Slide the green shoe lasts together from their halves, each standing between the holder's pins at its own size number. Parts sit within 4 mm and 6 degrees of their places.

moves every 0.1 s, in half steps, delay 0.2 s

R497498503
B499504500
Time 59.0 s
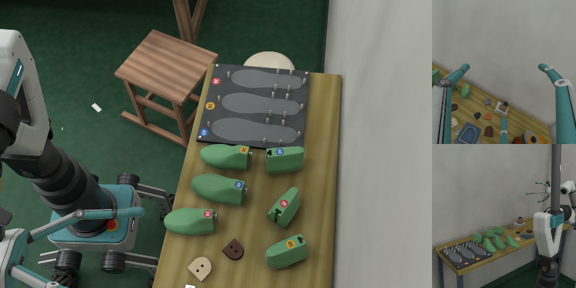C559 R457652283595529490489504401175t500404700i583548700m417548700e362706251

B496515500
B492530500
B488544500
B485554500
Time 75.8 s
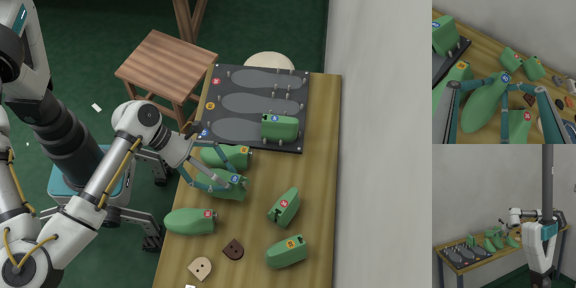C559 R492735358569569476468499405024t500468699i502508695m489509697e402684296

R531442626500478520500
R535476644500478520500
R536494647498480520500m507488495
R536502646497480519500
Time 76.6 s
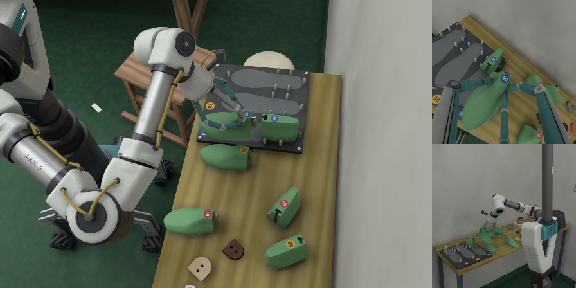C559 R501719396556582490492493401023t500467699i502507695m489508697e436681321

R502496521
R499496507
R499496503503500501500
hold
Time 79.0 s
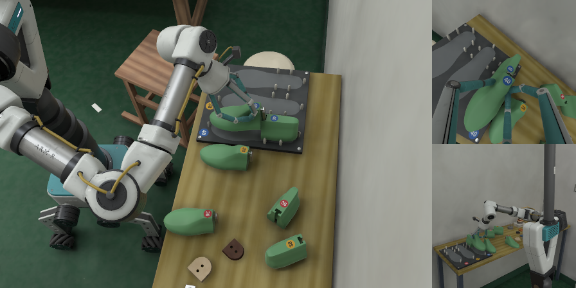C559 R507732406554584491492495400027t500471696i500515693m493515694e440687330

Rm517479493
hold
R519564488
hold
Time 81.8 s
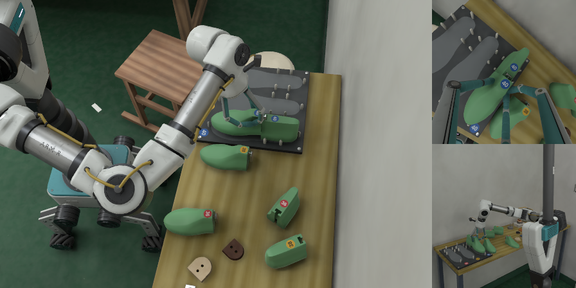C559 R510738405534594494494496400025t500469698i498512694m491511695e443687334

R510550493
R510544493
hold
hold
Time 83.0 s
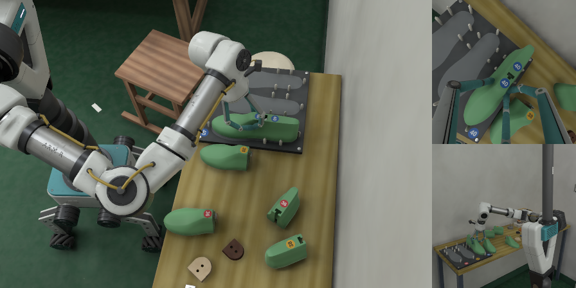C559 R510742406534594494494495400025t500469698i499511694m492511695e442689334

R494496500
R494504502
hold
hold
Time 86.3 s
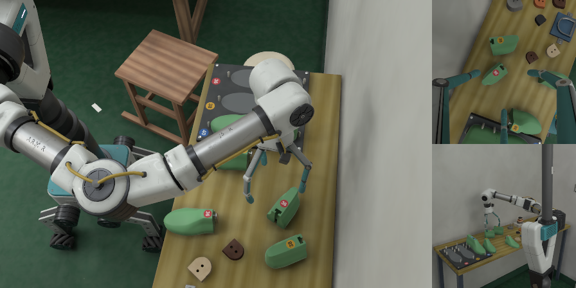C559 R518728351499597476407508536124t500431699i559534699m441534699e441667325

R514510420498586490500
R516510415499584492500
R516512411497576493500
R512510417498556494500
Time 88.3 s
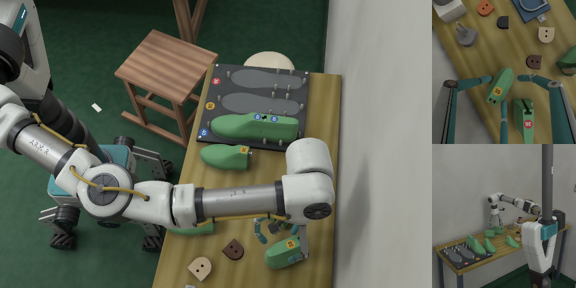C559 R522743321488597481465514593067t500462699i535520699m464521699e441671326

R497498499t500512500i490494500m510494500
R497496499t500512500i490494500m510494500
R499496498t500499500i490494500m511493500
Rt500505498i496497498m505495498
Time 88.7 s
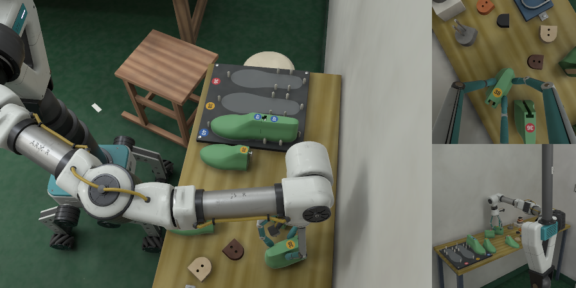C559 R522744320488597481465514593041t500475700i522513699m475516700e441672326

Rt500516495i486490494m512490495
Rt500527491i477485490m519485491
Rt500529490i475482489m521483491
Rt500528490i480480490m513482493
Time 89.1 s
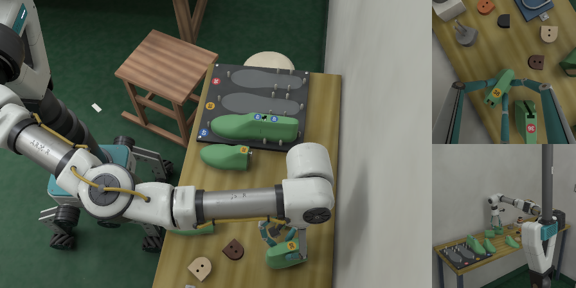C559 R522744320488597481465514593031t500475700i516512698m484513698e441672326

R498498501t500525492i483478490m507482495
Ri485477490m505481495
R496488502i486476491m505481496
R494466502
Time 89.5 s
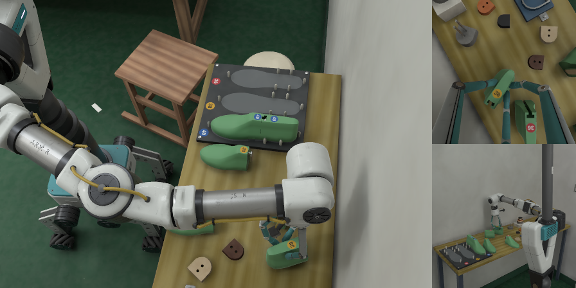C559 R522744320488597481465514593024t500476699i511512697m491512696e441672326

R491432508499498498500t500526491i488475491m503481496
R487394521499494498500
R487376547500480500500t500527491i491474491m503484496
R490382580503460501500
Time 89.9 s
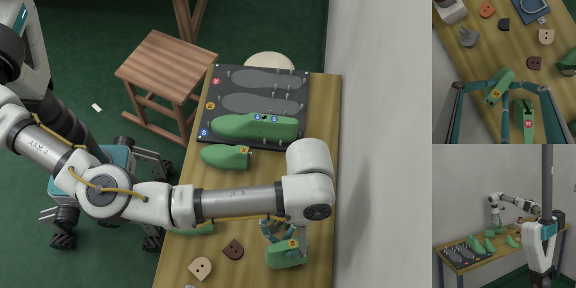C559 R522738320489597481465514592023t500475699i510511697m490510697e441670325

R498408607503440501500i492473491m502484496
R501442621503424501500
R505464624503418501500t500528491i492474492m500484497
R507480623503414503500
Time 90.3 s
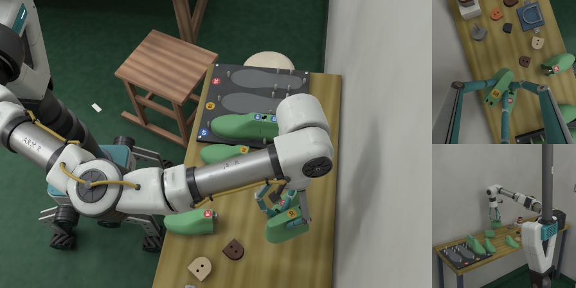C559 R522721332493598479444513582023t500474699i510510697m490509697e440663324

R508482621503414503500
R508484622503412503500i493475492m499483497
R508482622503414503500
R508484622502414504500
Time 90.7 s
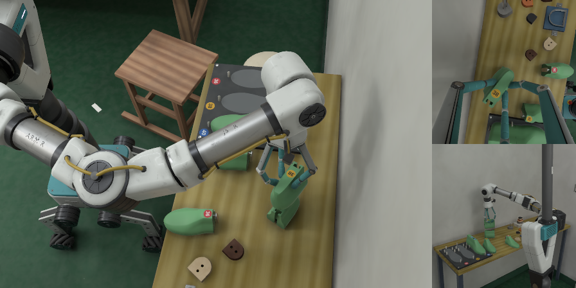C559 R524718352502598480412511546023t500474699i510510697m489509697e442662327

R509484620502414504500
R509484620501412502500
R509484620501412502500
R509484620501412502500
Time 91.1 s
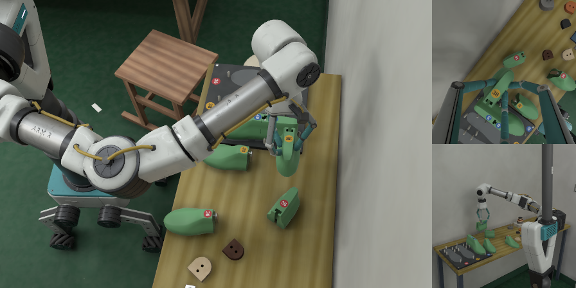C559 R526716372509598484400509498023t500474699i510510697m489509697e446661334

R510484622502414504500
R509484620500414504500t501529490m499483497
R509484620499414503500
R509484620499412503500
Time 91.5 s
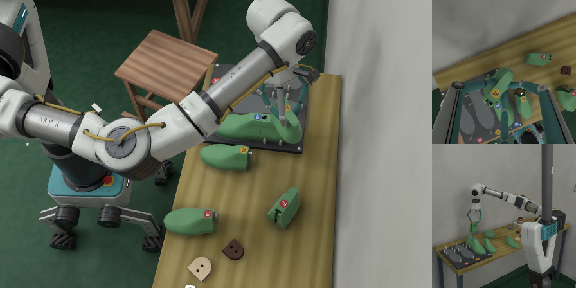C559 R528714392514599490413507451023t500474699i510510697m489509697e451660342

R511494617499412503500
R512510615498412501500
R511542602498418501500
R508578581498426501500
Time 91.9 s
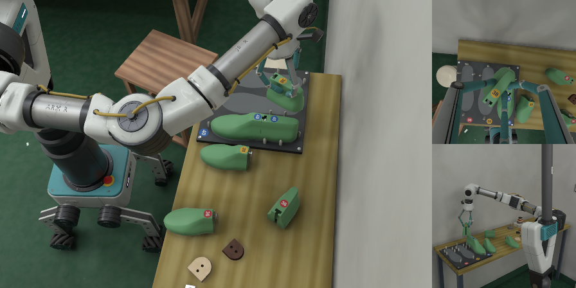C559 R531712412515599497447505415023t500474699i510510697m488508697e455659354

R503594553498444501500
R500590526500464500500
R498560512
R497530503
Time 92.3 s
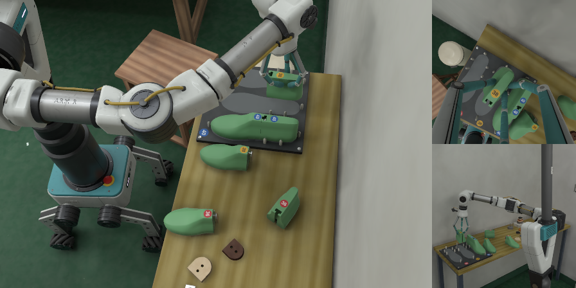C559 R532725425514599501485504401023t500474699i510510697m488508697e457663363

hold
hold
hold
R501508497501494508500
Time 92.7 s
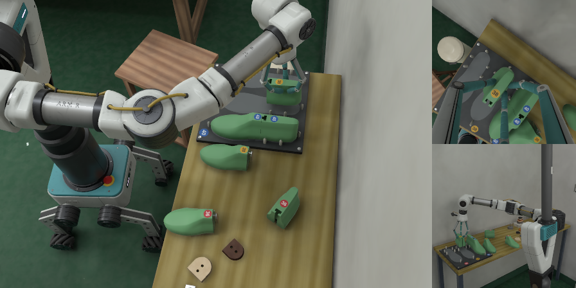C559 R532731426515599503489504401023t500474699i510510697m488508697e457668363

R504518494504488514500
R506530493504488514500
R505532496501492508500
R500530500t501530489m499484497
R499526503
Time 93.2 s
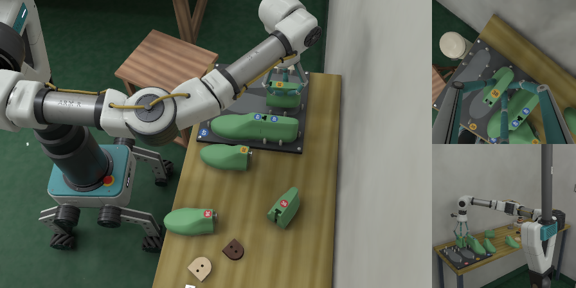C559 R533734425509600504494505400023t500474699i510510697m488508697e457669365

R499522503
R500518500
R498510501
hold
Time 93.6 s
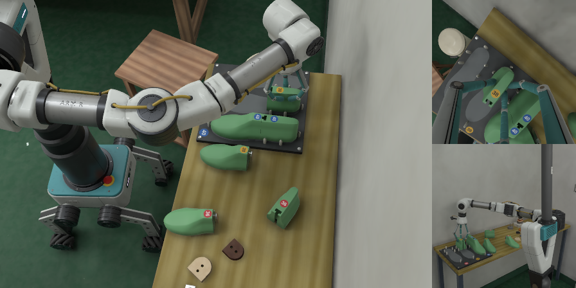C559 R533739425507600504495505400023t500474698i510510697m488508697e457671366

hold
Rt500516496i495491497m501494499
R497494499t500501500i500500501m500501500
R497476499t500499500i501500500m499500500
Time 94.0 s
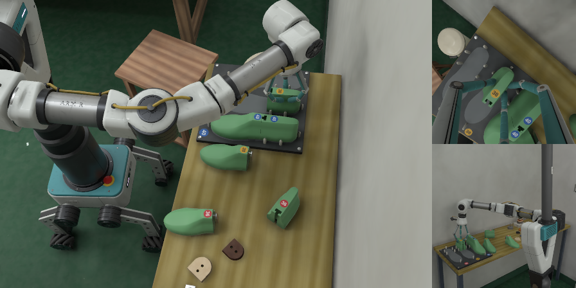C559 R533740425508600505495505400023t500474698i510510697m488508697e457672366

R497452499500502500500t500498500i502500500m498500500
R489414494499502498500t500499500i502500500m498500500
R477392486500502494500t500498500i503501500m497501500
R456410467497506482500t500492500i513506501m488507501
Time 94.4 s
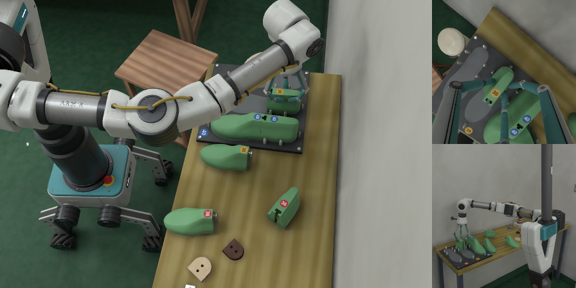C559 R533738425507600504495505400027t500471699i511511697m487509697e457671366

R435448449496508471500t500486501i520509502m482510502
R420482434495512463500t500483501i522510502m480511502e453514357
R405498425495514457500t500482500i520509501m482510501
R394504419492516451500t500483500i517508500m483509500
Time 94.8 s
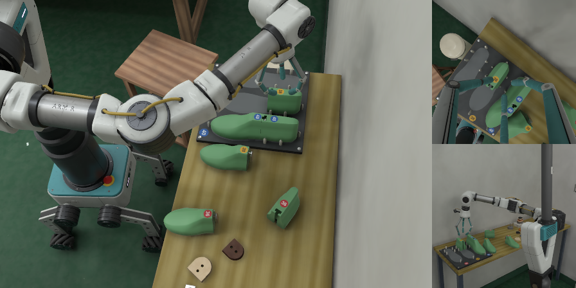C559 R528724420516599503492504400051t500462699i524517699m475515698e455665354

R383510413487518445500t500483500i516508500m484509500
R374514408486518441500t500484500i515508500m484509500
R371516407483518440500t500490500i511506500
R374516408482518442500t500497500
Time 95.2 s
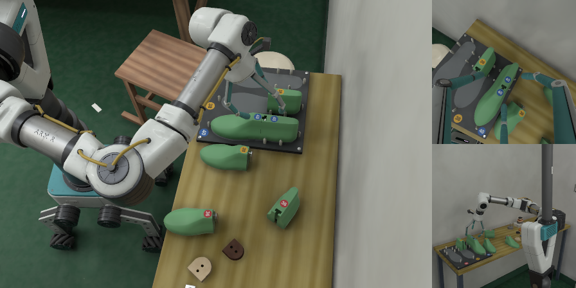C559 R514724406542590496484503401103t500438700i548528700m452528700e444667330

R393512422486514456500t500502500
R418506439490510472500t500503500
R449500461
hold
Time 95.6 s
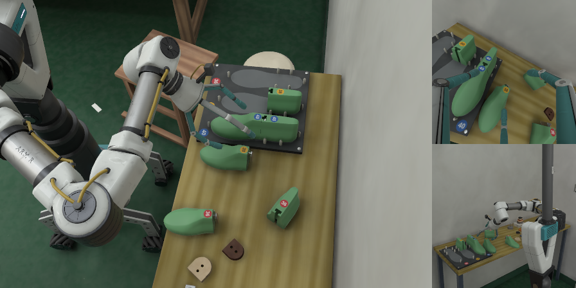C559 R496726389569571483475501403125t500430700i559534700m441534700e431669314

hold
hold
hold
R499502503
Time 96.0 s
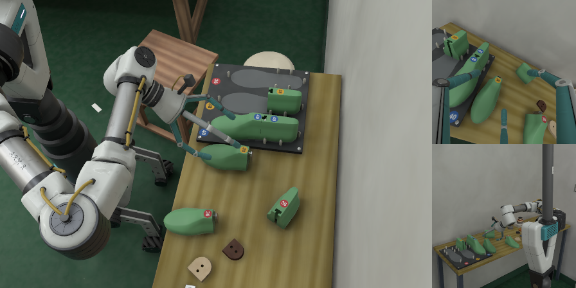C559 R490726384572566480473501404124t500431700i559534700m441534700e427670310

R504518500499500498500t500506500i495498500m505497500
R510540498t500511500i491495500m510494500
R516564497t500511500i490494500m510494500
R520576496t500511500i490494500m510494500
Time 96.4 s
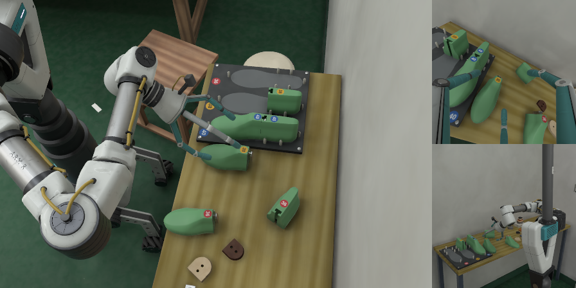C559 R490727384572566480473500404121t500433700i558534700m442534700e427670310

R520576496t500512500i490494500m510494500
R517566495t500512500i490494500m510494500
R512548497t500512500i490494500m510494500
R508532499t500512500i490494500m510494500
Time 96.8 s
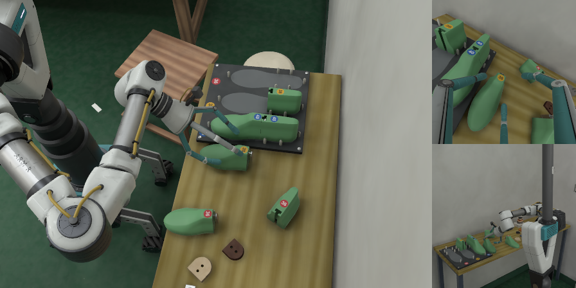C559 R494738383572566480473500404088t500450700i544526700m456525699e427676311

R503516503t500512500i489494500m510494500
R502506504t500512500i489494500m510494500
R500502504t500499500i489494500m499499500
R500502504t500498499i489493499
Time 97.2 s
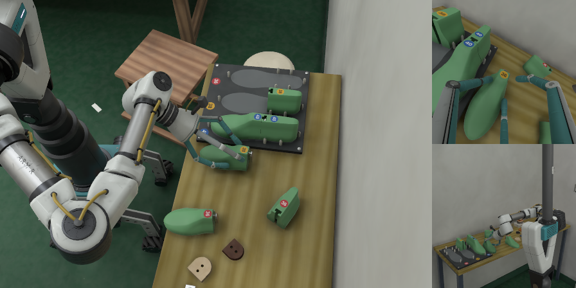C559 R495745382572566480473500404059t500464700i531518700m469519700e426680311

R500500504i489493500
Rt500503500i499499500m500497500
R500498504t500510498i495497497m508492498
Rt500510498i495497497m509492498
